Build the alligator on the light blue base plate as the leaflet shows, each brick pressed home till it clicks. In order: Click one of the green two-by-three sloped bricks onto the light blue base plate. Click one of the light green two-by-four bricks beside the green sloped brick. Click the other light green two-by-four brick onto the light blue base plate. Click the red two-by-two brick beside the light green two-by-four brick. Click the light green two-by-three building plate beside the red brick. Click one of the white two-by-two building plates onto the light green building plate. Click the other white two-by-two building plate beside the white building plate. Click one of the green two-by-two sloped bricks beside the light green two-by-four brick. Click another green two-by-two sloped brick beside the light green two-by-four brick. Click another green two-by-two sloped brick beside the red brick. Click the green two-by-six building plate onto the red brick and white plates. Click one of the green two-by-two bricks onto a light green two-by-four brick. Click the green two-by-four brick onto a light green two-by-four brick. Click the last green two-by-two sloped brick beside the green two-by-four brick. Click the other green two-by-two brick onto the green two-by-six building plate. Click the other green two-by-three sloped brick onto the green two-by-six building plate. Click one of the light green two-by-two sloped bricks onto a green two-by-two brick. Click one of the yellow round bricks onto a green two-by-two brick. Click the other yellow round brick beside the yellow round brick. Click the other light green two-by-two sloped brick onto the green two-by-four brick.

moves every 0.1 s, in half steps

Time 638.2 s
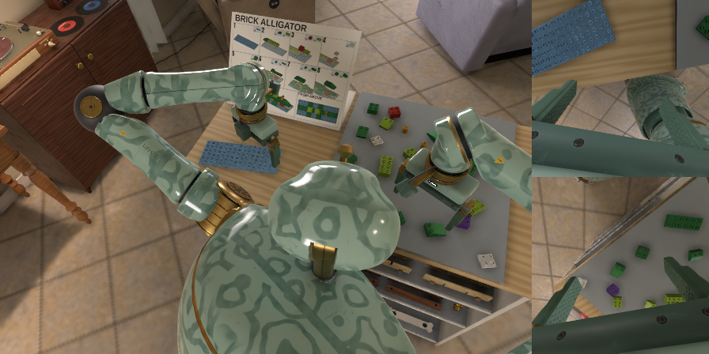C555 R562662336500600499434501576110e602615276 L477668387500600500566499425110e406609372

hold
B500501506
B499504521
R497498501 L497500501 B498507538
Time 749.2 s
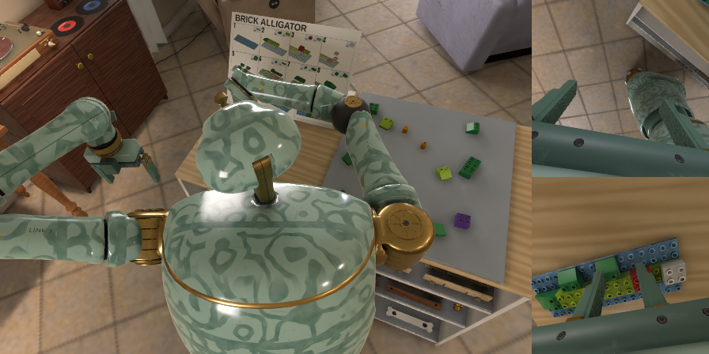C555 R470703425500600500595500468040e535650395 L398668371501600500600499495110e359609309

R606486490498530499500
R611494491498530499500
R612498492498530499504e606514488
R611500491498530499500
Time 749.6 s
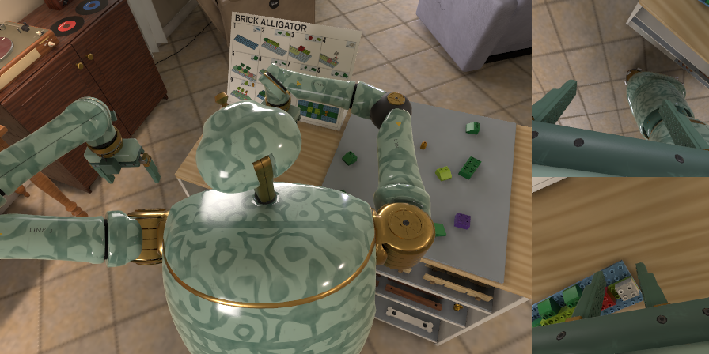C555 R493701423500600500586500448044e559651394 L398668371501600500600499495110e359610309

R612500492498530499500
R612500492498530499500
R611500494498530499500
R613500495498530499500
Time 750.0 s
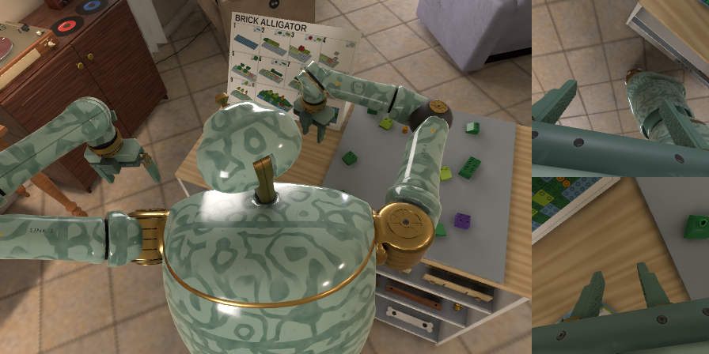C555 R517701422500600500572500430044e580653387 L398668371501600500600499495110e359610309

R613500495501530498500
R612500497501530498500
R609498497498530499500
R610498498498530499500
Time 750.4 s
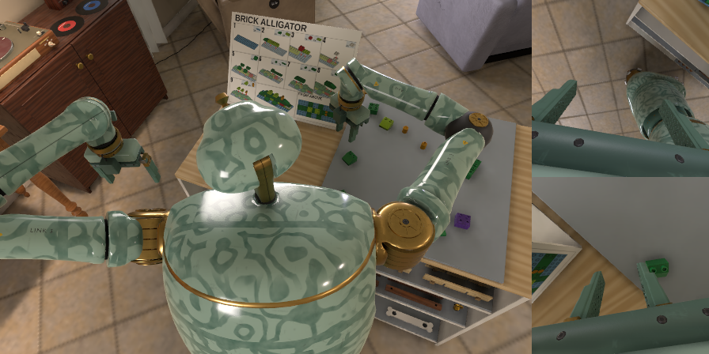C555 R541701421500600500554500416044e597653376 L398668371501600500600499495110e359610309

R609500500500530500500
R611500501500530500500
R611500501498530499500
R608498502499530497500
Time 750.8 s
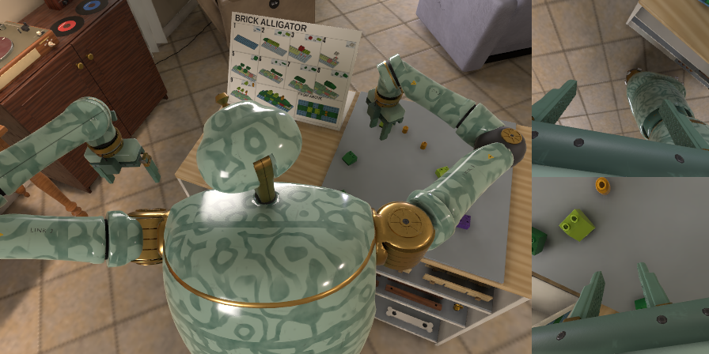C555 R565701421499600500534500406044e607653364 L398668371501600500600499495110e359610309

R609498504501530498500
R608498506500530500500
R609500504500530500500
R608500506501530498500
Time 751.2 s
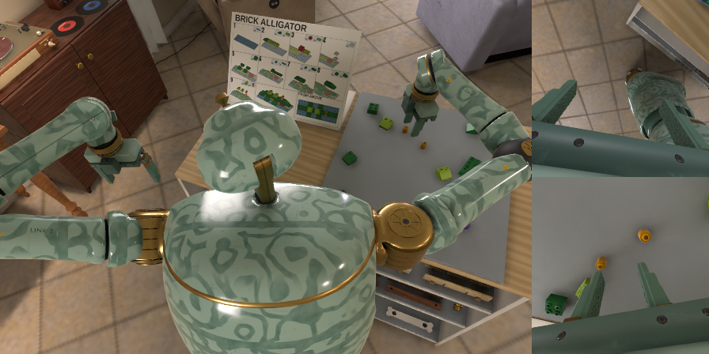C555 R589701423499600500511500401044e613653355 L398668371501600500600499495110e359610309

R606498508499530497500
R608498509499530497500
R608498509501528498500
R604498508501528498500
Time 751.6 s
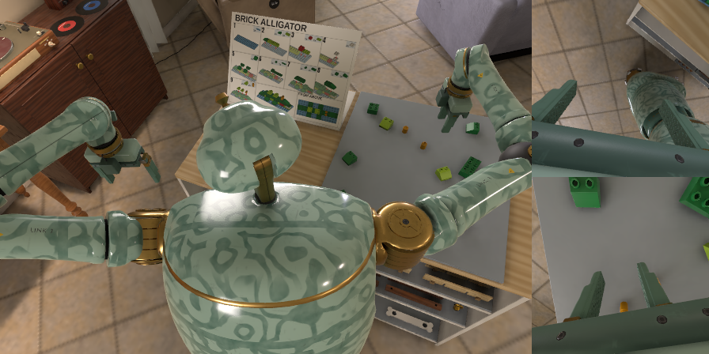C555 R613701424500600500489500401044e614652353 L398668371501600500600499495110e359610309

R596500508501528498500
R584502509501524498500
R568506508501518498500
R544510506501512498500
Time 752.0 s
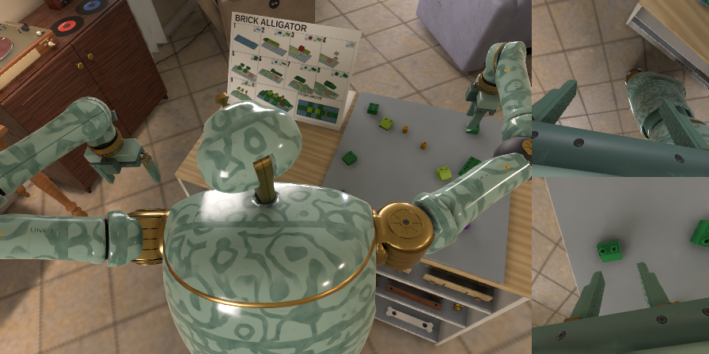C555 R631701426500600500471500404044e612652356 L398668371500600500600500495110e359610309

R527514504
R512510504501502498500
hold
hold
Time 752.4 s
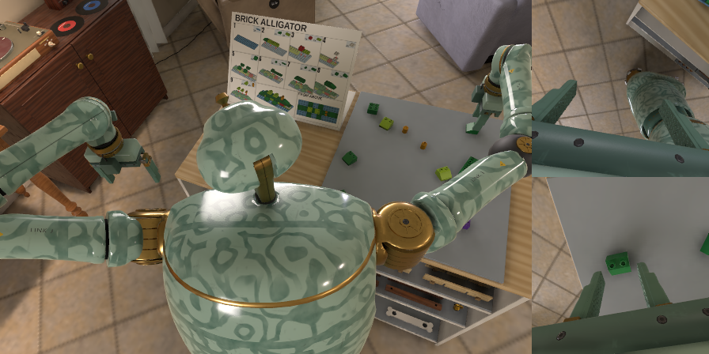C555 R635704426500600500468500405044e611652358 L398668371500600500600500495110e359610309

R498498499
hold
R500502500
R502518501
